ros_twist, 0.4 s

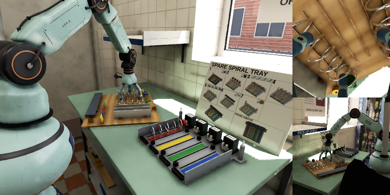R 510 282 67, 7 10 -99, 100 2 7, 110, tips 0 -58 147, 60 35 146, -50 34 147. Base. Camera 8 -653 451, 52 78 -35, 83 -56 0

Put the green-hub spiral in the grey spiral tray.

twist: {linear: {x: 0.000, y: 0.000, z: 0.000}, angular: {x: 0.00, y: 0.00, z: 0.00}}
gripper: {position: 0.089}
thumb: {thumb_x: 0.000, thumb_y: 0.015, thumb_z: -0.001}
index: {index_x: 0.000, index_y: 0.000, index_z: 0.000}
middle: {middle_x: 0.000, middle_y: 0.000, middle_z: 0.000}
cmd_vel: {linear: {x: 0.000, y: 0.000}, angular: {z: 0.000}}
